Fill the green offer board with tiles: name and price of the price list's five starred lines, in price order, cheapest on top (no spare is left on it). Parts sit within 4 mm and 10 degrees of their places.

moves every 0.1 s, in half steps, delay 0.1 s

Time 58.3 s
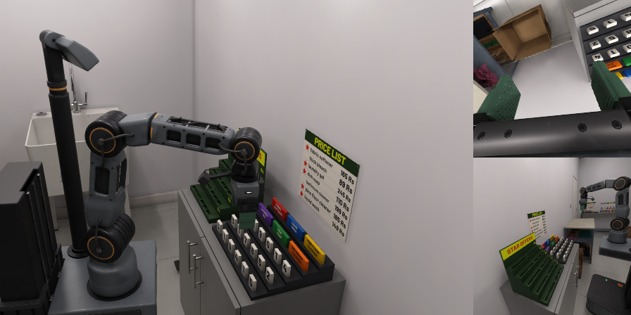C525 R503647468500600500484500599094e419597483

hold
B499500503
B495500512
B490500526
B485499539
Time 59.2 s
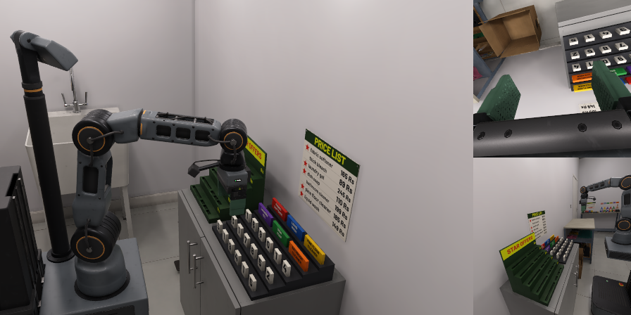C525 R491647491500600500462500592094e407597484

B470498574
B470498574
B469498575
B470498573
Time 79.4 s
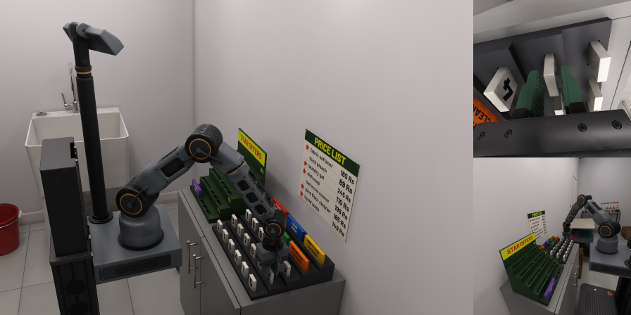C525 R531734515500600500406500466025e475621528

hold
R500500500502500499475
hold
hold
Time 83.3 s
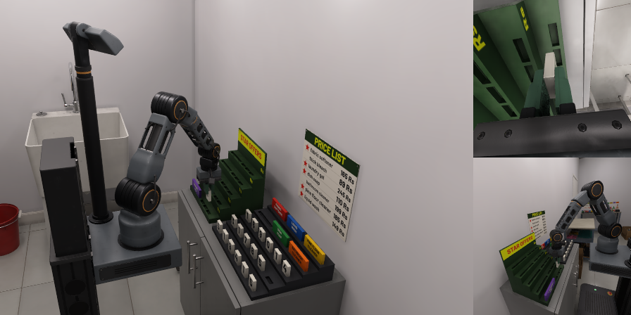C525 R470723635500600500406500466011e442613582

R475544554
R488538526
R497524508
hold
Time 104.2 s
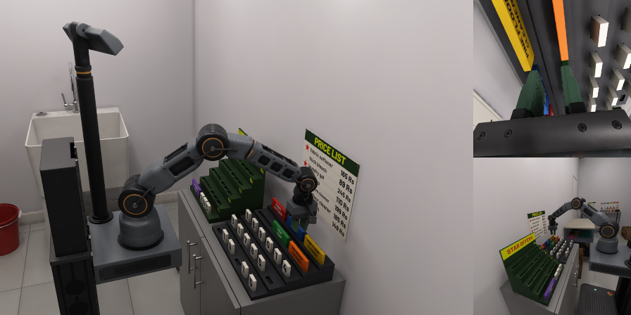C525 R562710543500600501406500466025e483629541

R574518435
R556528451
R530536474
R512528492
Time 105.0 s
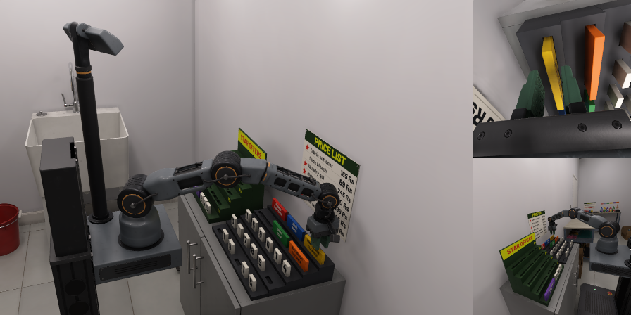C525 R574717532500600501406500466025e492646537

R500514500
R500526500
R500532500
R500526500
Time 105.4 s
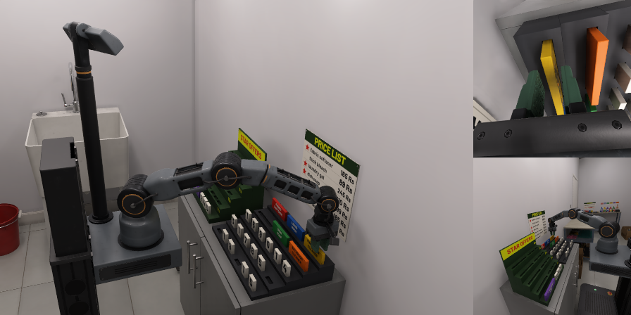C525 R574722532500600501406500466025e493648536

R500516500
hold
hold
R500500500500500500475
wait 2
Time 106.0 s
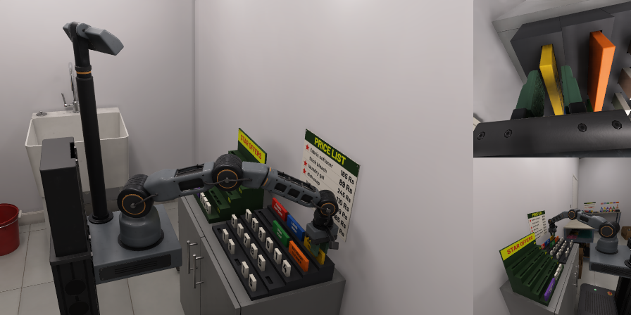C525 R574724532500600501406500466025e493649536

hold
hold
hold
hold
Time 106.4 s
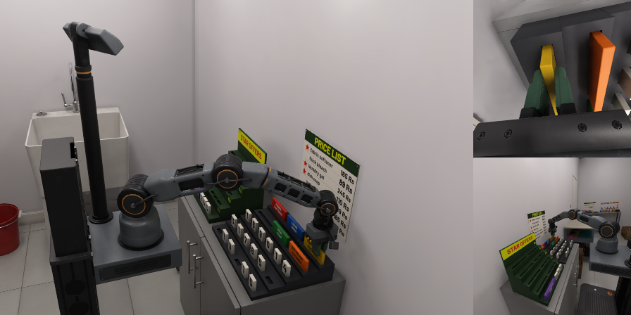C525 R574724532500600501406500466011e493649536

hold
R498480501
R498458501
R494432505
R488418513
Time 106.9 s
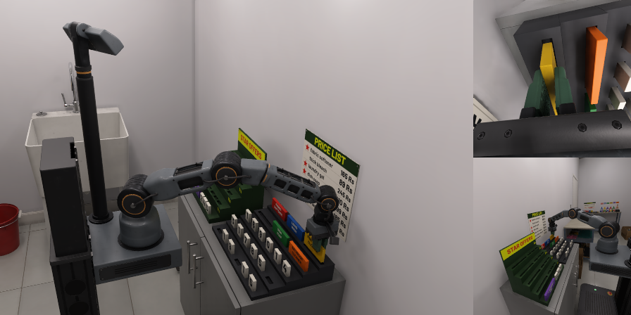C525 R573713533500600501406501466011e491645537

R474412528
R460418543
R448434556
R439452567
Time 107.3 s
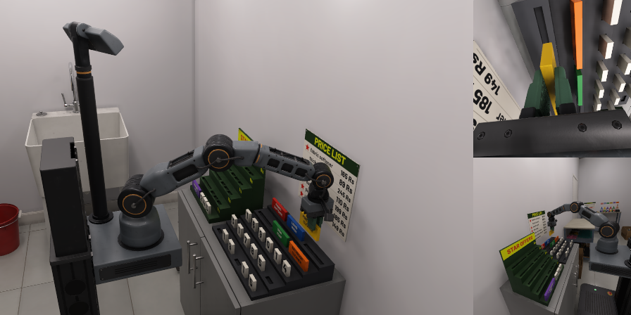C525 R564697543501600501406501466011e483629541

R433470575
R430484578
R430496578
R430502578
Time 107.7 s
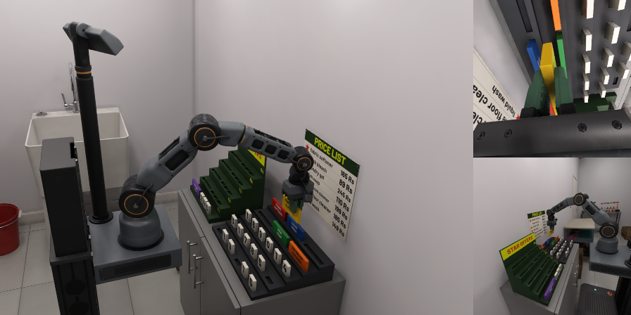C525 R551694558501600500406501466011e470616547

R430506578
R431510576
R433512578
R434510579
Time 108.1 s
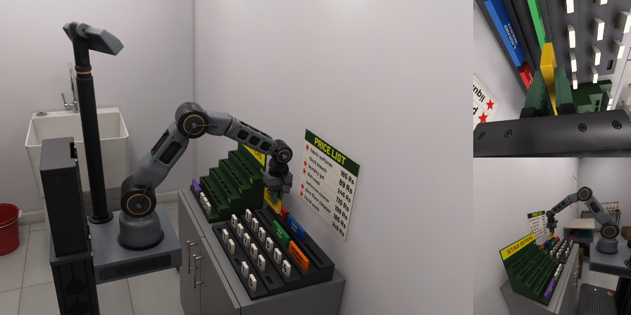C525 R535696575500600501406501466011e461610553

R434510579
R434512582
R435512584
R437510582
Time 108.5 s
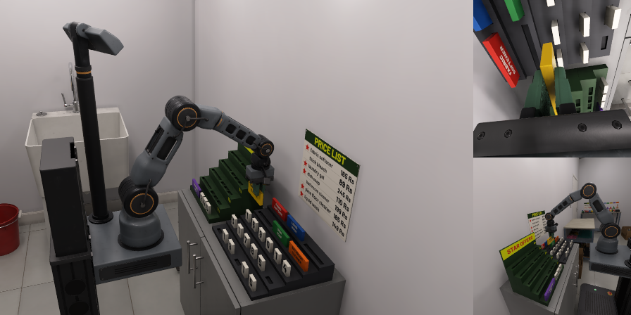C525 R520699593500600500406501466011e454607558

R438510581
R440512583
R441512584
R442510586
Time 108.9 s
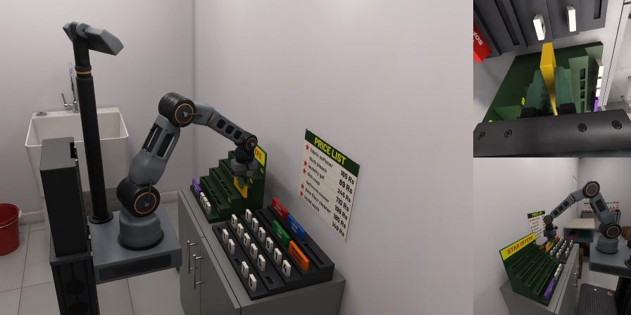C525 R506701611500600500406500466011e449607565

R443510587
R443510587
R443512587
R445512589
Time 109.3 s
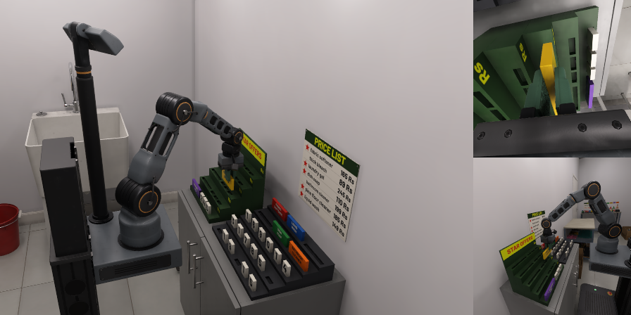C525 R492704632500600501406500466011e446609573

R445516589
R446518587
R448524586
R449532585
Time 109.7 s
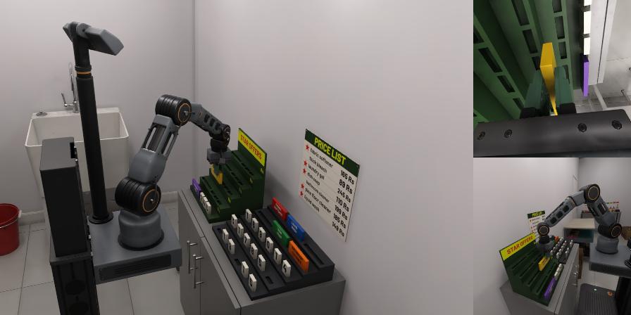C525 R481708649500600500406500466011e444615584

R454544575
R462554563
R476550540
R490540516
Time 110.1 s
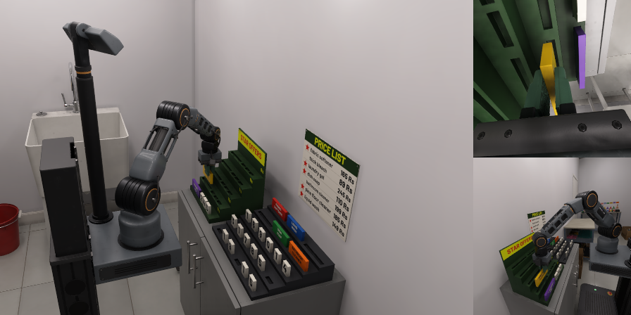C525 R472719662500600500406500466011e443624595

R500522503
hold
R502500499
hold
hold
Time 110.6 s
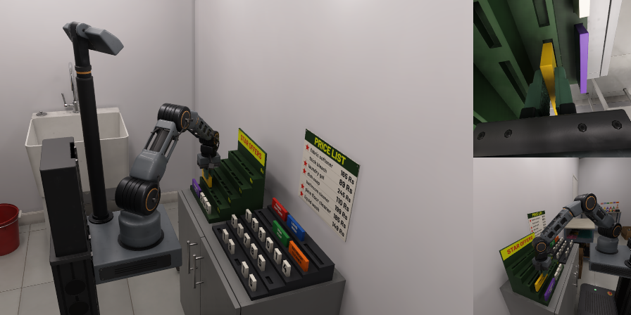C525 R472721663500600501406500466011e443625596

hold
R500502500
R500506500
R500510500
R500510500
R500510500
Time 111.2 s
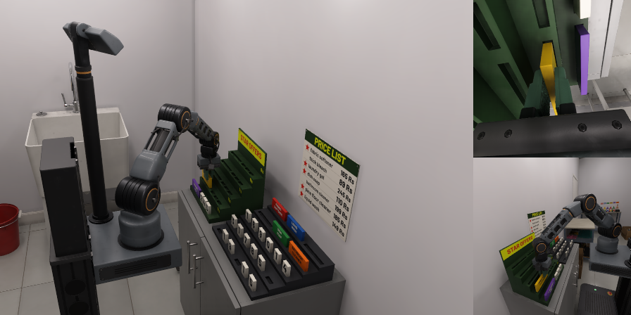C525 R472723663500600501406500466011e444626597

R500510500
R502510499
R502510499
R500510500
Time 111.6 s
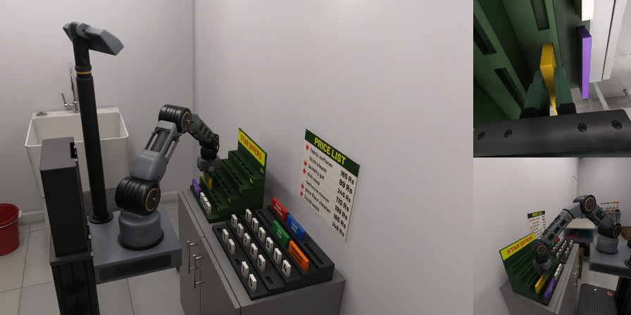C525 R472726662500600501406500466011e444627598

hold
R500500500
hold
hold
R500500500500500500514
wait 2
